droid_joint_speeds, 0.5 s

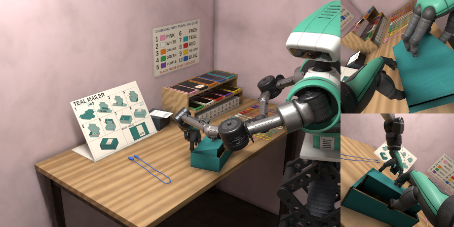R joints 69 26 -103 121 -9 -98 103, 434 8 93, 49 -1 -87, 87 -5 49, 42, tips 15 18 124, 24 74 125, 6 75 125, -10 40 61, -21 40 55. L joints 71 25 -74 65 100 -65 -55, 542 33 59, -8 0 -100, -8 100 1, 76, tips 15 -1 124, 24 -92 126, 7 -92 125, -10 -40 66, -21 -40 59. Torso joints 279. Base. Camera -33 1623 921, 37 -85 -38, -92 -39 -2

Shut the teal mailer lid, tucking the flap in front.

[0.00, 0.00, 0.00, 0.00, 0.00, 0.00, 0.00, 0.70, 0.000, 0.006, -0.001, 0.000, 0.002, 0.000, 0.000, 0.002, 0.001, -0.002, 0.003, -0.002, -0.001, 0.002, -0.003, 0.00, 0.00, 0.00, 0.00, 0.00, 0.00, 0.00, 0.22, 0.000, -0.003, 0.000, 0.000, 0.000, 0.000, 0.000, 0.000, 0.000, 0.000, 0.000, 0.000, 0.000, 0.000, 0.000, 0.000, 0.000, 0.000, 0.000]
